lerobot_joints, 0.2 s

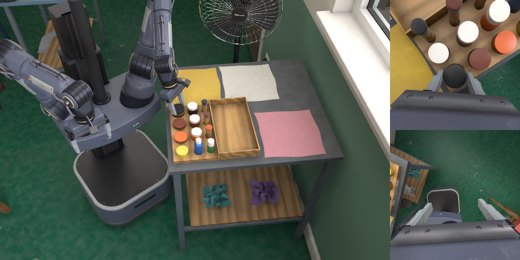R joints -11 7 7 91 -20 88 20, 396 -204 216, 0 0 -100, 0 -100 0, 110. L joints -51 -4 -33 137 -42 49 65, 309 210 50, 23 9 -97, 36 -93 -1, 55. Torso joints 382. Base. Camera 1276 -413 1238, -52 39 -76, 60 80 -1
{"right_j1.pos": -10.7, "right_j2.pos": 7.2, "right_j3.pos": 7.2, "right_j4.pos": 91.3, "right_j5.pos": -19.9, "right_j6.pos": 88.1, "right_j7.pos": 19.7, "right_grip.pos": 100, "left_j1.pos": -50.8, "left_j2.pos": -4.2, "left_j3.pos": -33.1, "left_j4.pos": 137.2, "left_j5.pos": -42.4, "left_j6.pos": 48.8, "left_j7.pos": 65.4, "left_grip.pos": 50, "t1.pos": 381.6, "forward.pos": 0.0, "left.pos": 0.0, "turn_left.pos": 0.0}

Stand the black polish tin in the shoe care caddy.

{"right_j1.pos": -10.6, "right_j2.pos": 7.2, "right_j3.pos": 7.2, "right_j4.pos": 91.3, "right_j5.pos": -19.9, "right_j6.pos": 88.1, "right_j7.pos": 19.6, "right_grip.pos": 100, "left_j1.pos": -50.6, "left_j2.pos": -3.8, "left_j3.pos": -33.3, "left_j4.pos": 137.5, "left_j5.pos": -42.6, "left_j6.pos": 48.0, "left_j7.pos": 65.5, "left_grip.pos": 46, "t1.pos": 381.6, "forward.pos": 0.0, "left.pos": 0.0, "turn_left.pos": 0.0}
